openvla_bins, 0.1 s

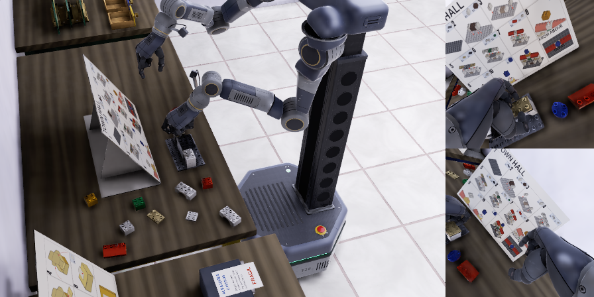R -250 -269 1818, -1 72 69, -80 41 -44, 35, tips 15 12 124, 15 81 126, 6 44 75, -9 40 66, -21 39 59. L -152 -57 1790, -2 62 78, 94 -26 24, 16, tips 16 -25 107, 17 -67 108, 6 -45 63, -10 -43 56, -22 -42 51. Base. Camera 1243, 1 -72 -69

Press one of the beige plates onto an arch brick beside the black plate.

128 128 128 128 128 128 93 128 128 128 128 128 128 128 128 128 128 128 128 128 128 128 128 128 128 128 128 128 2 128 128 128 128 128 128 128 128 128 128 128 128 128 128 128 128 128 128
